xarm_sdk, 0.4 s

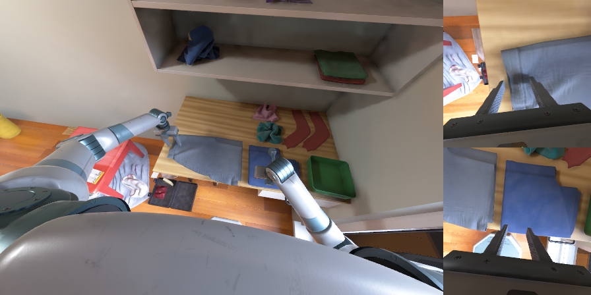R 422 -147 922, 26 0 -97, 0 -100 0, 50. L 593 414 822, 1 -6 -100, 10 -99 6, 66. Base. Head 10 58. Camera 123 13 1642, 52 9 -85, 17 -98 0
right.set_servo_cartesian([421.7, -147.2, 922.1, 179.9, -14.9, 0.0])
right.set_gripper_position(334)
left.set_servo_cartesian([592.9, 414.2, 822.3, 176.8, -0.1, 5.8])
left.set_gripper_position(440)
base.move(0.0, 0.0, 0.0)
head.move(10.0, 58.0)

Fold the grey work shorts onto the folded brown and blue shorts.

right.set_servo_cartesian([421.7, -147.4, 922.1, 179.9, -14.9, 0.0])
left.set_servo_cartesian([593.4, 414.1, 820.4, 176.6, -0.1, 5.9])
base.move(0.1, 0.0, 0.0)
